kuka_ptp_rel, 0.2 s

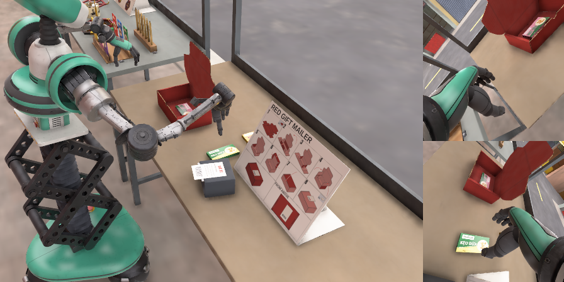R joints 29 65 -10 91 93 -80 -57, 488 -396 131, 4 -7 -100, 47 88 -5, 78, tips 15 1 124, 21 93 126, 4 93 125, -13 93 122, -28 95 107. L joints 10 73 -6 128 67 -61 13, 443 260 138, 1 0 -100, -89 45 -1, 73, tips 15 -3 124, 21 -91 126, 4 -91 125, -13 -91 121, -28 -92 108. Torso joints 243. Base. Camera -358 -1480 1111, 48 63 -61, 80 -60 0

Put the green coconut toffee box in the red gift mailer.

R: PTP_REL {A1 8.09, A2 -4.42, A3 -4.35, A4 -10.70, A5 1.23, A6 -9.18, A7 -13.19}
R: GRIP(77.8)
L: PTP_REL {A1 0.05, A2 -0.02, A3 -0.04, A4 0.01, A5 -0.02, A6 -0.03, A7 0.01}
L: GRIP(73.1)
